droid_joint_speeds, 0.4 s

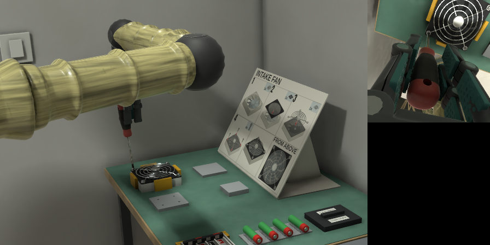R joints 90 3 91 84 -90 -90 -88, 704 256 196, -1 1 -100, -20 -98 -1, 31. Torso joints 674. Base. Camera -109 -1119 631, 57 78 -28, 80 -60 -6

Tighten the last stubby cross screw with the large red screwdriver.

[0.00, 0.01, 0.01, 0.04, -0.02, -0.01, 1.94, 1.00, -0.001, 0.000, 0.000, 0.000]
